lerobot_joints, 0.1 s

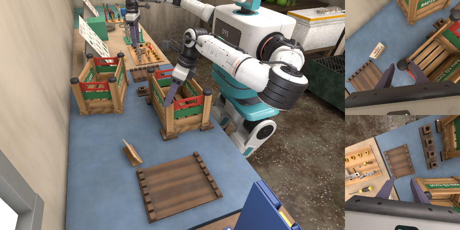R joints 117 68 -105 87 -81 100 43, 458 -450 219, 0 0 -100, 43 90 0, 56. L joints 101 48 -87 123 89 -80 43, 435 127 197, 29 -19 -94, -55 -84 0, 57. Torso joints 341. Base. Camera 632 772 667, -24 -73 -64, -95 31 -1
{"right_j1.pos": 116.7, "right_j2.pos": 68.2, "right_j3.pos": -105.1, "right_j4.pos": 86.6, "right_j5.pos": -80.8, "right_j6.pos": 100.3, "right_j7.pos": 43.3, "right_grip.pos": 44, "left_j1.pos": 101.1, "left_j2.pos": 48.4, "left_j3.pos": -87.3, "left_j4.pos": 123.0, "left_j5.pos": 88.6, "left_j6.pos": -80.1, "left_j7.pos": 42.6, "left_grip.pos": 44, "t1.pos": 341.1, "forward.pos": 0.0, "left.pos": 0.0, "turn_left.pos": 0.0}

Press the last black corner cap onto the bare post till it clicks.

{"right_j1.pos": 116.6, "right_j2.pos": 68.2, "right_j3.pos": -105.2, "right_j4.pos": 86.6, "right_j5.pos": -80.9, "right_j6.pos": 100.2, "right_j7.pos": 43.3, "right_grip.pos": 44, "left_j1.pos": 101.3, "left_j2.pos": 48.3, "left_j3.pos": -87.1, "left_j4.pos": 122.9, "left_j5.pos": 89.0, "left_j6.pos": -80.4, "left_j7.pos": 42.6, "left_grip.pos": 44, "t1.pos": 341.5, "forward.pos": -0.1, "left.pos": 0.0, "turn_left.pos": 0.0}
